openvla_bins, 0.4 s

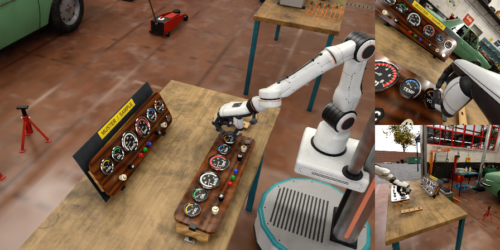R 168 42 1616, -12 74 66, -87 -39 29, 0, tips 24 53 154, 26 79 156, 9 64 89, -14 61 79, -31 60 72. Base. Camera 1114, 3 -78 -62

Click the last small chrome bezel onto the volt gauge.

143 135 122 120 138 115 39 128 115 129 126 142 129 128 127 137 128 125 134 129 124 134 128 128 128
